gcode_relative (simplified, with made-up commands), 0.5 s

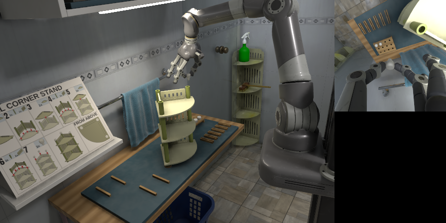R 576 -323 391, 20 -17 -96, 62 79 -1, 20, tips 0 -23 176, 30 94 176, 0 20 178, -30 100 175. Base. Camera 100 949 802, 40 -82 -42, -91 -40 -9

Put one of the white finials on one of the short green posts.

G91 G1 X-30.0 Y93.6 Z22.3 A-0.2 B0.0 C8.1 S5.0
